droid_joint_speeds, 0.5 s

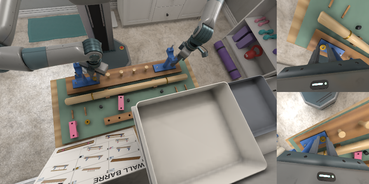R joints 79 22 -92 114 -102 98 125, 499 -78 65, 0 -17 -99, 55 82 -14, 28. L joints 85 75 -99 111 -88 72 -108, 497 432 66, 0 -17 -98, 62 -78 14, 28. Torso joints 651. Base. Camera 838 16 772, -27 18 -95, 25 96 11

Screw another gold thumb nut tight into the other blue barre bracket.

[-0.05, 0.01, 0.06, 0.00, -0.02, 0.05, 0.83, 0.81, -0.07, 0.00, 0.08, -0.01, -0.01, 0.02, -1.57, 0.81, 0.001, 0.000, 0.000, 0.000]
